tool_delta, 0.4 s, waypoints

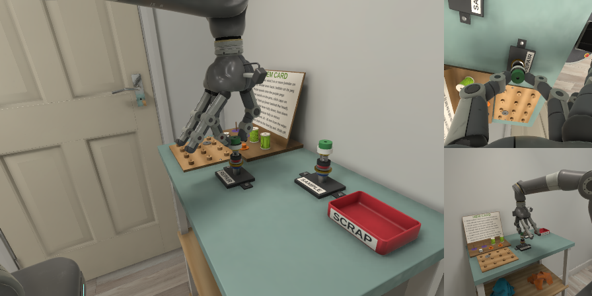R 15 186 528, 0 100 0, -85 0 -53, 22, tips 0 -24 177, 30 125 157, 0 22 179, -30 121 161. Base. Camera 300, -3 38 92, 100 8 0

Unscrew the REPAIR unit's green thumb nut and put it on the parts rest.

R500500502500500478483t500514493i500488510m500478490r500490507 B500500500
